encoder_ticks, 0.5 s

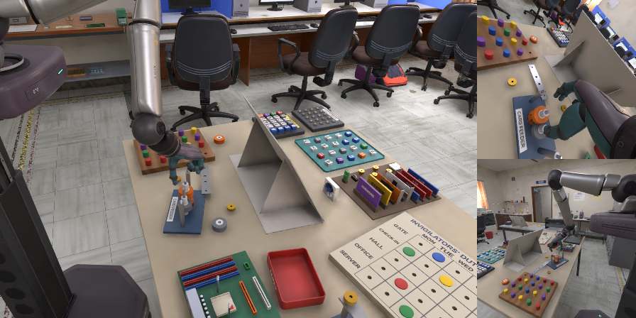R joints -26 80 -33 108 -49 -63 28, 463 58 137, 0 0 -100, 66 75 0, 64, tips 15 7 124, 23 86 125, 6 87 126, -10 41 66, -22 39 60. Torso joints 959. Camera 604 -729 749, 1 82 -57, 100 1 4
1752,2954,1670,3280,1485,1333,2364,64,15,7,124,23,86,125,6,87,126,-10,41,66,-22,39,60,959

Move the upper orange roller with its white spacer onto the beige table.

1752,2970,1681,3274,1502,1334,2354,64,15,7,124,23,86,125,6,87,126,-10,41,65,-21,39,60,959
